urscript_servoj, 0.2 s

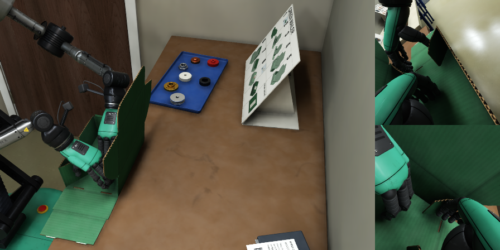R joints 34 30 -49 102 15 -74 50, 512 -99 821, -1 2 -100, 100 0 -1, 79, tips 14 0 124, 20 94 125, 4 94 125, -12 95 122, -28 95 107. L joints 44 21 -47 74 70 -69 -55, 504 32 797, 0 0 -100, -10 99 0, 57, tips 16 -10 124, 21 -82 125, 4 -80 125, -13 -83 121, -27 -85 109. Torso joints 287. Base. Camera 952 -807 1656, -18 75 -64, 97 23 0
servoj([0.5897, 0.5309, -0.8482, 1.7852, 0.2568, -1.2864, 0.8796]) # right
rq_move(45) # right
set_thumb([0.014, 0.000, 0.124]) # right
set_index([0.020, 0.094, 0.125]) # right
set_middle([0.004, 0.094, 0.125]) # right
set_ring([-0.012, 0.095, 0.122]) # right
set_little([-0.028, 0.095, 0.107]) # right
servoj([0.7663, 0.3651, -0.8138, 1.2973, 1.2298, -1.2027, -0.9682]) # left
rq_move(105) # left
set_thumb([0.016, -0.010, 0.124]) # left
set_index([0.021, -0.082, 0.125]) # left
set_middle([0.004, -0.080, 0.125]) # left
set_ring([-0.013, -0.083, 0.121]) # left
set_little([-0.027, -0.085, 0.109]) # left
set_torso([0.287])
set_base([0.000, 0.000, 0.0000])

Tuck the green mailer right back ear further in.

servoj([0.6283, 0.4546, -0.8755, 1.7266, 0.2319, -1.3125, 0.8757]) # right
rq_move(44) # right
set_thumb([0.015, -0.001, 0.124]) # right
set_index([0.021, 0.094, 0.125]) # right
set_little([-0.028, 0.096, 0.107]) # right
servoj([0.7575, 0.3588, -0.8179, 1.2672, 1.2317, -1.1920, -0.9933]) # left
rq_move(111) # left
set_thumb([0.015, -0.012, 0.124]) # left
set_index([0.021, -0.082, 0.126]) # left
set_middle([0.004, -0.081, 0.126]) # left
set_ring([-0.013, -0.083, 0.122]) # left
set_little([-0.027, -0.085, 0.110]) # left
set_base([0.000, 0.000, 0.0003])
